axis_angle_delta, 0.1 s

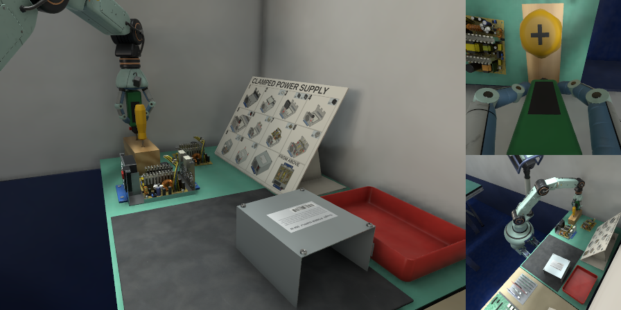R 351 465 140, 1 -3 -100, -90 44 -2, 40, tips 0 -28 145, 26 16 146, -22 12 144. Base. Camera 247 -522 330, 39 87 -31, 91 -41 1

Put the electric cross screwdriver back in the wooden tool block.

position: 0.0 0.0 0.0; rotation: -0.98 -0.16 0.14 0.1; gripper: 2.0; thumb: 0.0 0.1 0.0; index: -0.1 0.0 0.0; middle: 0.1 0.0 0.0
base: 0.0 0.0 0.0
